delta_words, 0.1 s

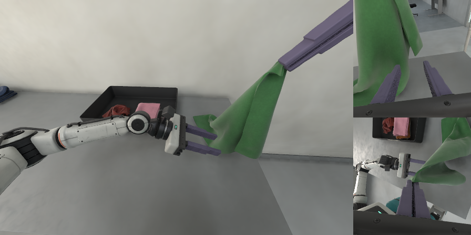R 216 74 237, -60 80 4, 80 60 -5, 3. L 130 344 234, 93 37 -5, -6 0 -100, 52. Base. Head 6 43. Camera 474, 0 68 73, 100 0 0

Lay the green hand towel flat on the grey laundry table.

R right 0 tipaway 0 close 3 L right 4 down 6 near 9 B500500500 E501500
